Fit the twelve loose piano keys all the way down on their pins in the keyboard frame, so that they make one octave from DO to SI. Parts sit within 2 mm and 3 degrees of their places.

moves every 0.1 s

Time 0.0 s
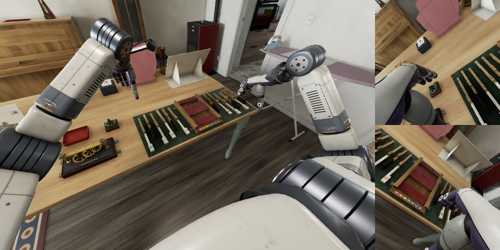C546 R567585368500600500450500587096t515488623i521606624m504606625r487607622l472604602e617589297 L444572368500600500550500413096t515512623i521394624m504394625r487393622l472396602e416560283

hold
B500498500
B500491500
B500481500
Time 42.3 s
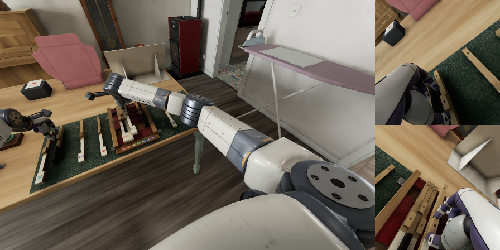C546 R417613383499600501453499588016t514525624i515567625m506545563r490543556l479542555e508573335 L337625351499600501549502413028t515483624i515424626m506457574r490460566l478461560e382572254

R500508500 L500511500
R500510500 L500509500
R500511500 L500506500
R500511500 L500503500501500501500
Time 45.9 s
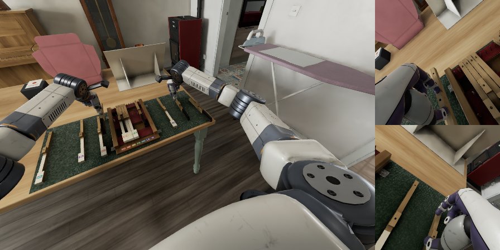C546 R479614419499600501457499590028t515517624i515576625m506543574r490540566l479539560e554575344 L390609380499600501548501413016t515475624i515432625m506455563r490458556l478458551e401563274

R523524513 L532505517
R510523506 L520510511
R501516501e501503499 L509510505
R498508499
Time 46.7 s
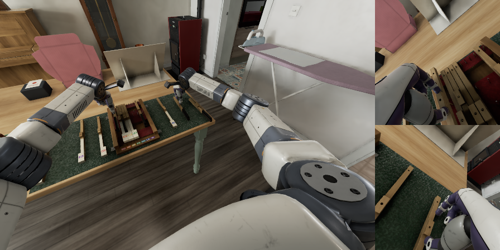C546 R485623423499600501458498591028t515517624i515576625m506543574r490540566l479539560e557577343 L400612385499600501548501413016t515475624i515432625m506455563r490458556l478458551e409564280

R500500500
L500500500
Ll501500502
hold
hold
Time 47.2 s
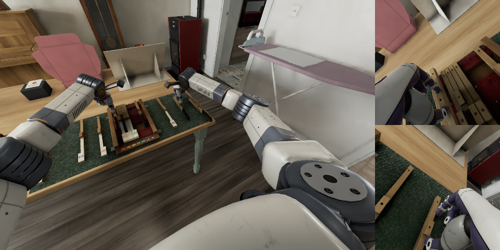C546 R485623423499600501458498591028t515517624i515576625m506543574r490540566l479539560e557577343 L400612385499600501548501413016t516474624i515432625m506455563r490457556l479458553e409564280

Lt500490498l501500502
hold
hold
R500504500 L500502500500501499500
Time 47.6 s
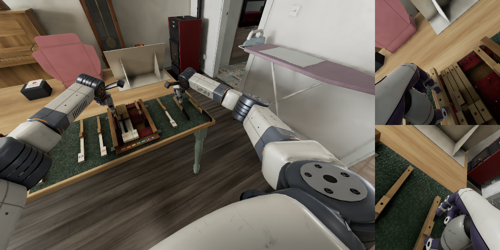C546 R485623423499600501458498591028t515517624i515576625m506543574r490540566l479539560e557577343 L400612385499600501548501412016t515474624i515432625m506455563r490457556l479458555e409564280

R501508500 L500504500499502499500
R500511500 L499506500
R500510500 L500507500
R500509500 L500509500
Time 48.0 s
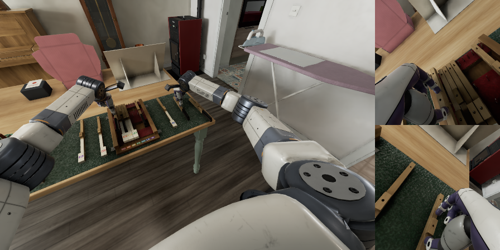C546 R485627423499600501458499591028t515517624i515576625m506543574r490540566l479539560e556579343 L400614385500600500547500412016t515474624i515432625m506455563r490457556l479458555e410565280

R500507500 L500511500
R500504500501500500500 L500512500
L500511500
L500509500
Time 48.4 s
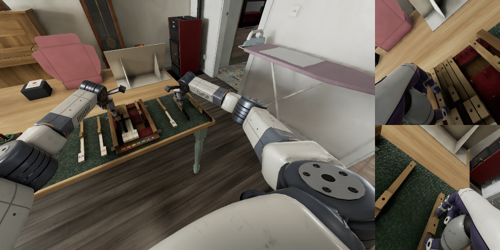C546 R486628423499600502458498591028t515517624i515576625m506543574r490540566l479539560e556580343 L400619385500600500547500412016t515474624i515432625m506455563r490457556l479458555e411567280

R500502500 L500506501501500500500
hold
Rt500501501 L500501500
hold
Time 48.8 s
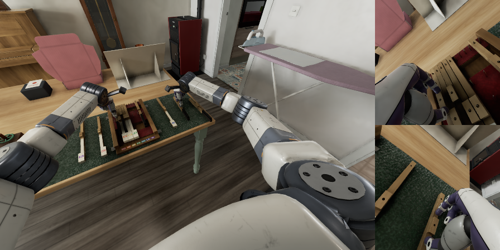C546 R485628423499600502458498591028t515517624i515576625m506543574r490540566l479539560e556580343 L400620385500600501547501412016t515474624i515432625m506455563r490457556l479458555e410568280

L500501500
R500503500
Rt500513500i500488500 Lt500495499i500505499
Lt500499500i500500501
Rt500510499i500491500 Lt500502500i500498500
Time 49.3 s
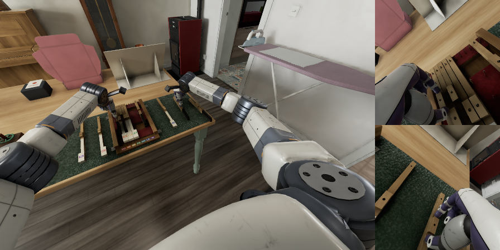C546 R485628423499600502458498591022t515520625i515571626m506543574r490540566l479539560e556580343 L400620385500600501547501412017t515475624i515432625m506455563r490457556l479458555e410569280

Rt501506498i501496499m500500499r500501499l500500499 Lt500504500i500496500
Rt501509497i501492497m500500497r500500497l500500497 Lt500508500i500493500m500501503r500501502l500501501
Rt501511497i501491497l501500497 Lt500509500i500494500m500501506r500502504l500500502
Rt501511498i501490498m500500497r500500497 Lt500508500r500501503l501502503
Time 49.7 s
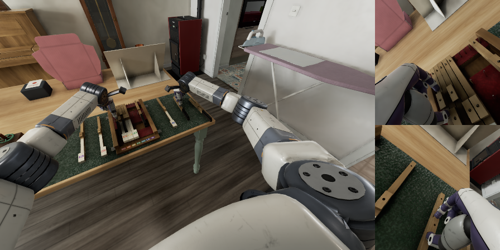C546 R485628423499600502458498591015t515525624i515568625m506543572r490540564l479539558e556580343 L400620385500600501547501412026t515481624i515425626m506456565r490458558l479459556e410568280

Rm500500497r500500497l501501497 Lt500505500m500500506r500501507l501502503
Rm500500497 Lt500501500m500500506r500501505l500501502
Rm500500497r500500497 Lt500498500r500501505l500501501
R500497500m500500497r500500497l500500498 L499495500t500497500l500500501
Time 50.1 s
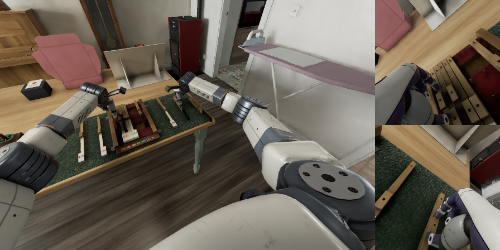C546 R485628423499600502458498591015t515526624i515568625m506543569r491540561l479540555e556580343 L400620385500600501547501412031t515485624i515424626m506456572r490460564l479461559e410568280

R500486500 L497485498m500500501
R498471500m500500497r499501497l500500498 L488479491
R495457498 L474482479e465492479
R485456493 L461489470
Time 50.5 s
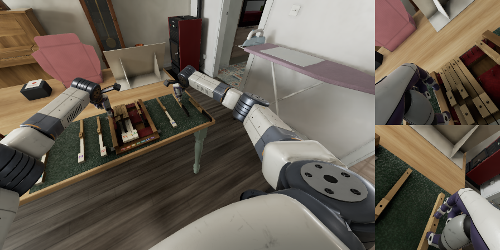C546 R484618422499600502458498591015t515526624i515568625m507543565r490540557l479540553e556576343 L395614381500600501547501412028t515483624i515424626m506456574r490460566l479461560e402566275

R470467488m500501498r500501499l500501499 L457497466
R456481483 L456500465
R451492481499499500500e468494503 L456501465
R450498480499498500500m500501499r500502499l500501499e468496500 L456500466
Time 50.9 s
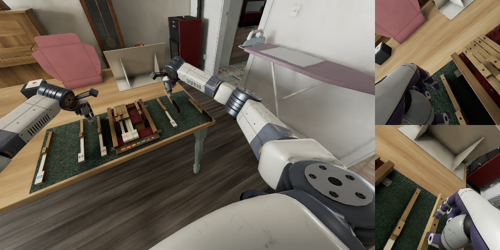C546 R470609416499600502457498590016t515526624i515568625m507544563r490541557l478541552e548572345 L378613367500600501547501412028t515483624i515424626m506456574r490460566l479461560e387567261

R450500479500498500500e465498499 L457500465
R450500480500498500500e463498497 L458500466500500500500
R449500480500498500500 L456500465
R450500480500498500500 L456500466
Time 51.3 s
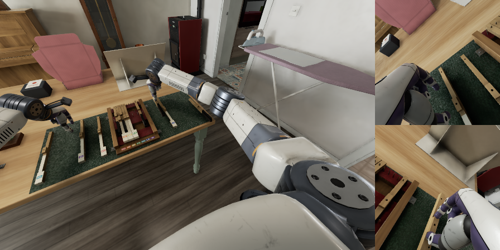C546 R452609409499600502455498589016t515526624i515568625m507545562r490543556l478542551e532571344 L362613354499600501547501412028t515483624i515424626m506456574r490460566l479461560e377568247

R450501479500498500500 L456500465e483497470
R450500480500498500500 L458502465
R450500480 L457503465
R454501481500499500500 L463510471
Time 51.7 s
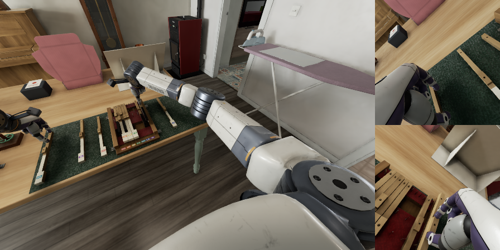C546 R429609400499600501452499588016t515526624i515568625m507545562r490543556l478542551e515569339 L343613338499600501547501412028t515483624i515424626m506456574r490460566l479461560e371567235

R459503483 L471519478
R469505488 L484524487
R481509492 L493523494
R492509497 L498515499
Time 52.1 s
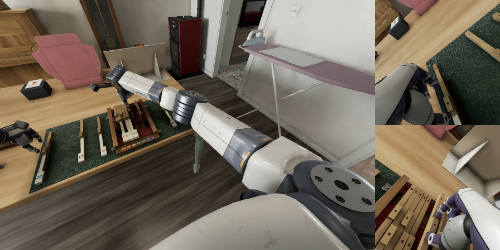C546 R416610394499600501452499588016t515526624i515568625m507545562r490543556l478542551e501567332 L335621332500600501547501412028t515483624i515424626m506456574r490460566l479461560e371571231

R498506499
L501501500
hold
hold
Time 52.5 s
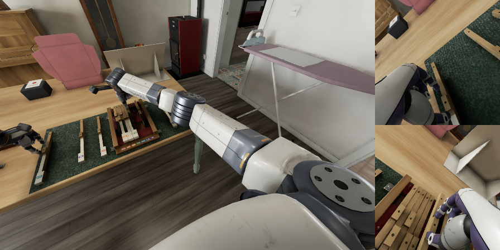C546 R415612393499600501452498588016t515526624i515568625m507545562r490543556l478542551e501568332 L335623332499600501547501412028t515483624i515424626m506456574r490460566l479461560e371572231

Rl501500502
hold
hold
Rl501500502
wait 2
Rl501500502
hold
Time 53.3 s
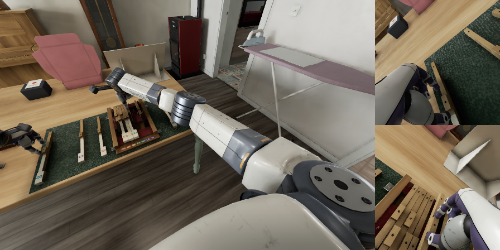C546 R415612394499600501452498588016t515526624i515568625m507545562r490543556l479542554e501568332 L335623332500600501547501412028t515483624i515424626m506456574r490460566l479461560e371572231

hold
R500501500 L500504500
R500502500 L500508500
R500505500 L500511500
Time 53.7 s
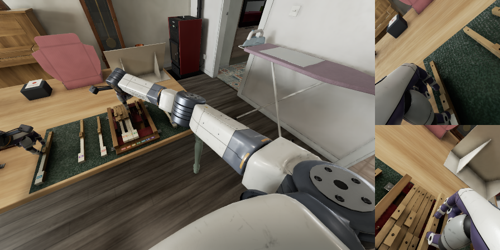C546 R415613394499600501452498588016t515526624i515568625m507545562r490543556l479542555e501568332 L335625332500600501547501412028t515483624i515424626m506456574r490460566l479461560e371572231

R500508500 L500511500
R500510500 L500509500
R500511500 L500506500501500501500
R500511500 L500504500
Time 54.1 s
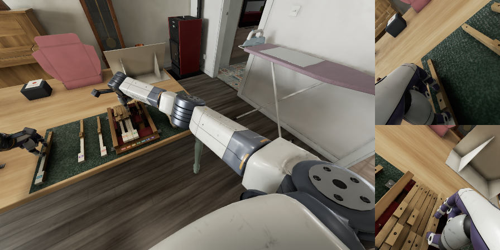C546 R415617394499600501452498588016t515526625i515568625m507545562r490543556l479542555e500570331 L335628332499600502547502412028t515483624i515424626m506456574r490460566l479461560e371574231

R500511500
R500509500
R500507500
hold
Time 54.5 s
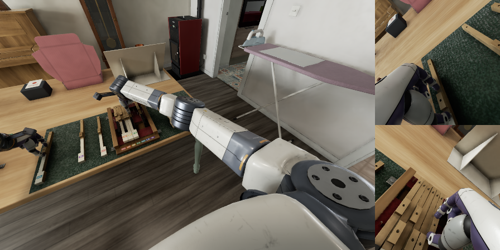C546 R415620393499600501452498588016t515526625i515568625m507545562r490543556l479542555e500572331 L335628332499600502547502412028t515483624i515424626m506456574r490460566l479461560e371574231

hold
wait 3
R499501501
hold
hold
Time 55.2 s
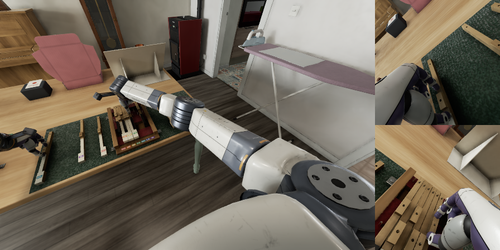C546 R415620394499600501452498588016t515526625i515568625m507545562r490543556l479542555e500572331 L335628332499600502547502412028t515483624i515424626m506456574r490460566l479461560e371574231

hold
Rt501505499i501495499 Lt500488500i500512500
Rt499500500i500499500
Rt500498500i500502500 Lt500488500i500508500
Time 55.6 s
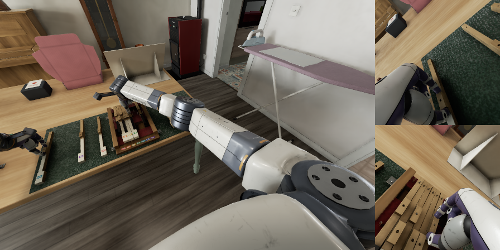C546 R415620394499600502452498588017t515525625i515569626m507545562r490543556l479542555e500572331 L335628332499600502547502412017t515476625i515432626m506456574r490460566l479461560e371574231

Rt500496500i500504500 Lt500495500i500501500
Rt500492500i500508500m500499503r500499502l500499501 Lt500496499i500506499
Rt500491500m500499506r500498504l500498503 Lt501492498i501511498m500500498r500500498l500500498
Ri500504500r500499503 Lt501489497i502513497m500500497r500500497
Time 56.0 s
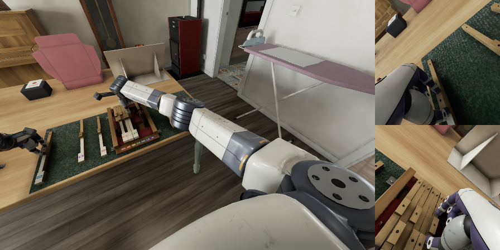C546 R415620394499600501452498588028t515518625i515576626m507544567r490541559l479540557e500572331 L335628332499600502547502412017t515476625i515433626m506456573r491460565l479461559e371574231

Rt500495500m500500506r500499506l500499503 Lm500500497l501500497
R500501500m500500506 Lt501488497i502513496m500500497r500500497
Rr500499505 Lm500500497r500500497l501500497
R501496501 L500497500i501512497m500500497
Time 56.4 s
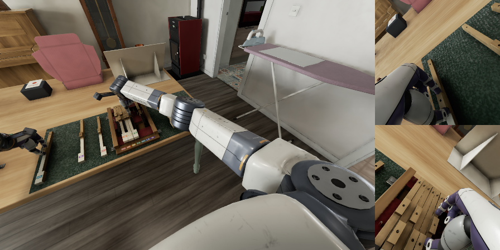C546 R415620394499600501452498588031t515515625i515576626m506544573r490541564l479539559e500572331 L335628332499600502547502412016t515476624i516434626m506456569r491460562l479461556e371574231

R502487502t501500500m500500501e506492505 L500486500m500500497r499500497l500500498e498490498
R510481506t501502500r500500501 L502470501m500500497l500500498
R526482513t500503500 L506455503m500500497r500499497l500500498
R539489519 L517456510
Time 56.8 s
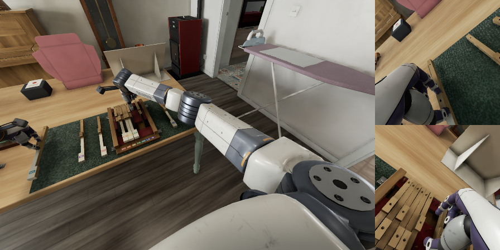C546 R420614396499600502452498588030t515516625i515576626m506544574r491540566l479539559e506570335 L336618332499600502547502412016t515476624i515434626m506456565r490460559l479460553e370569230

R544496523 L531468519m500499497r500499498l500499498
R545500524 L542483526
R546501524500499500500m500500501 L546493529
R545500523e537501511 L548498529r499498499l500499499e510498525
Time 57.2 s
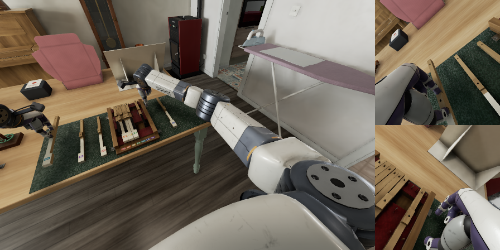C546 R440613407499600502451498587028t515517625i515576626m506544574r491540566l479539559e522572341 L353609343499600502547502412016t515476624i515434626m506455563r490459557l479459552e372567237

R545500524 L549500530e512496527
R545500524 L548500529
R545501523 L548501529
R546500523 L549500529500499499500
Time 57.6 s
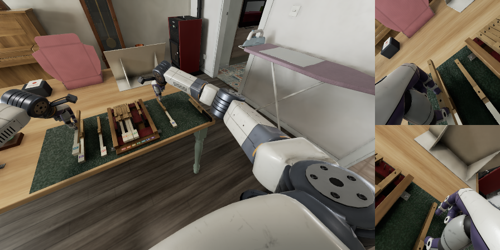C546 R459613416499600502451498587028t515517625i515576626m506544575r491540566l479539559e535573344 L372609355499600502547502412016t515476624i515434626m506455563r490458556l478459551e377566248

R546500524 L549500529
R545499524 L549500529
R545500523 L548500529e526496533
R545500523500499500500 L547500529
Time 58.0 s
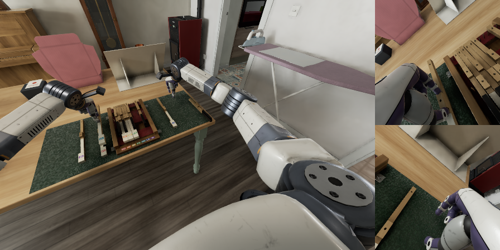C546 R477613426499600502451498587028t515517625i515576626m506544575r491540566l479539559e546573345 L392609367499600502548502412016t515476624i515434626m506455563r490458556l478459551e387566261

R545501523e517495502 L547499529
R545502524e515493501 L549500529499500500500
R544504523 L549500530
R537511519 L546501527
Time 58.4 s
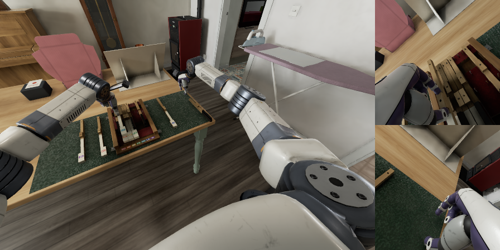C546 R493614435499600501450498587028t515517625i515577626m506544575r491540566l479539559e552571345 L409609378500600501548501412016t515476624i515434626m506455563r490458556l478459551e401565275

R526519514 L540502524
R514523507500500499500 L529505518
R505520502 L517509511e520499510
R501513501 L508509505e509498504
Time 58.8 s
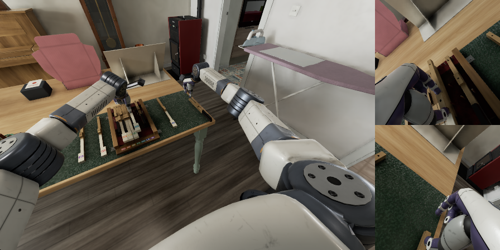C546 R500623438499600501450499587028t515517625i515577626m506544575r491540566l479539559e551573345 L422612386499600501548501412016t515476624i515434626m506455563r490458556l478459551e414564282

R499506500 L503505502
hold
hold
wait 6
Lt500488498i502513497l501500502
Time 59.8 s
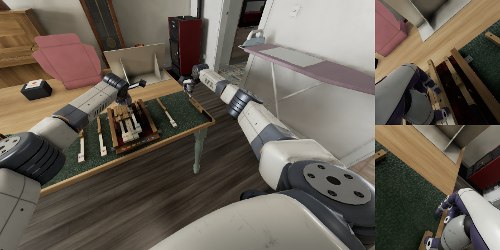C546 R500624439500600501450499587028t515517625i515577626m506544575r491540566l479539559e551574345 L423613386499600501548501412016t515476624i515434626m506455563r490458556l478459551e415564283

R500499499
hold
R501500500 Li502512497l501500502
hold
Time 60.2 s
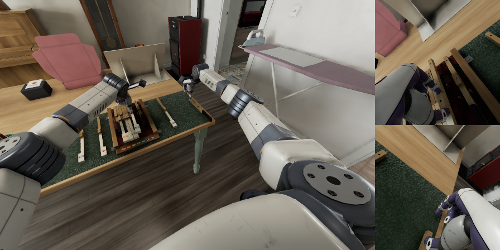C546 R500623438500600501450499587028t515517625i515577626m506544575r491540566l479539559e551574345 L423613386499600501548501412017t514476625i515434626m506455563r490457556l478459553e415564283

hold
hold
hold
hold
R505498492
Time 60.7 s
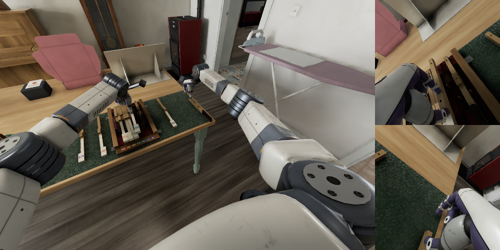C546 R500623438500600501450499587028t515517625i515577626m506544575r491540566l479539559e551574345 L423613386499600501548501412017t514476625i516434626m506455563r490457556l479459554e415564283

R512497484
R521497473
R525498467
R525500465
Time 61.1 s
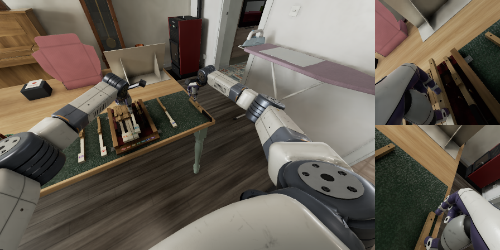C546 R509622427500600502450498587028t515517625i515577626m506544575r491540566l479539559e569577341 L423613386499600501548501412017t514476625i516434626m506455563r490457556l479459554e415564283

R521501470499499500500
R515502478
R510503485
R505503492
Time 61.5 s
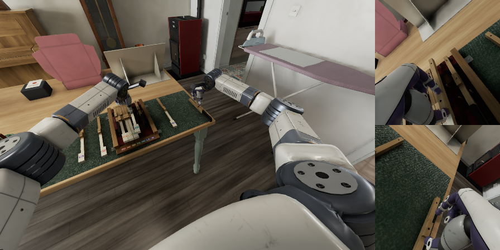C546 R515623419500600501450499586028t515517625i515577626m506544575r491540566l479539559e582578336 L423613386499600501548501412017t514476625i516434626m506455563r490457556l479459554e415564283

R502501498
hold
hold
hold
R500504500 L500500500500497500500
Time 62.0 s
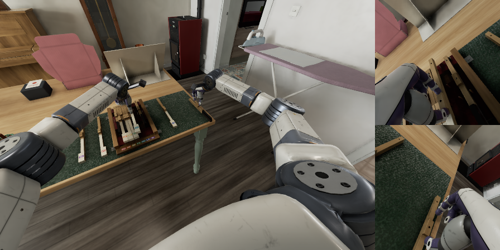C546 R515623419500600501450499586028t515517625i515577626m506544575r491540566l479539559e582578336 L423613386499600501548501412017t514476625i516434626m506455563r490457556l479459554e415564283

R500508500500500501500 L500500501500495500500
R500511500 L500502501
R500511500 L500505501
R500509500 L500507500
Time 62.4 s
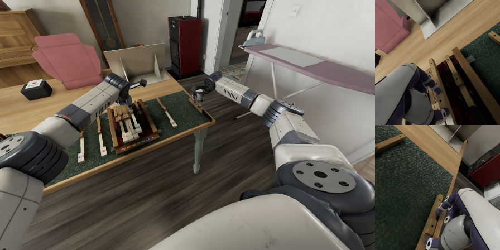C546 R515627419499600501450499586028t515517625i515577626m506544575r491540566l479539559e582579335 L423613386499600501552501414017t514476625i516434626m506455563r490457556l479459554e417564283

R500507500501500500500 L500507500
L500508500
L501509500
L501511500
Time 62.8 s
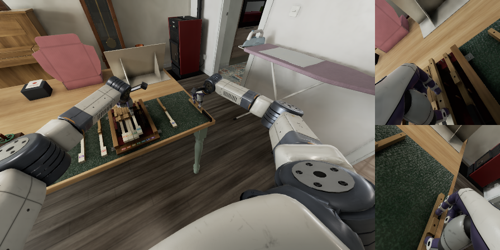C546 R515628419499600502450498586028t515517625i515577626m506544575r491540566l479539559e582580335 L423617387499600501552501414017t514476625i516434626m506455563r490457556l479459554e417566284

L500511500501500500500
L500509500
L500506500
hold
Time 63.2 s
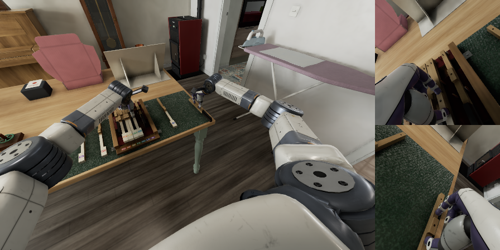C546 R515628419499600502450498586028t515517625i515577626m506544575r491540566l479539559e582580335 L423620386499600502552502414017t514476625i516434626m506455563r490457556l479459554e417568283

hold
hold
Rt500512500i500487500 Lt501494499i501506499l500500501
Lt500501500i500501500l500500501
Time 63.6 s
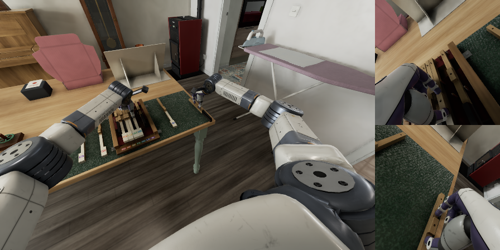C546 R515628419499600502450498586022t515520625i515571626m507544575r491540566l479539559e582580336 L423620387499600502552502414017t514476625i516434626m506455563r490457556l478459554e417568283

Rt500513500i500493500 Lt500502500i500498500l501500500
Rt500502499i500498499 L500501501t500504500i500496500l501500500
Rt501505498i501492498m500500499 Lt500509499i500489499m500501503r500501502l500501501
Rt501509497i502487497m500500497r500500497l500500498 Lt501510499m500501507r500501504l501502503
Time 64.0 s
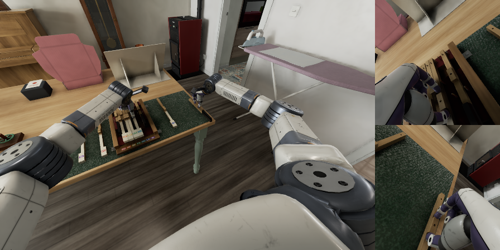C546 R515628419499600502450498586017t515524624i515567626m507544574r491540566l479539559e582580335 L423620387499600502552502414026t514482624i516426626m506456564r490458557l478459554e417568283

Rt501511498i502487497 Li499494499m500501508l500501504
Rt501511498m500500497l501500497 Lt501503500m500501507r500501506l501501503
R500496499m500500497r500500497 L500496500t501497500i500501500m500500505
R500484500m500500497l501501498e503491501 L499488500t500495500i500501500r500501505l501500501
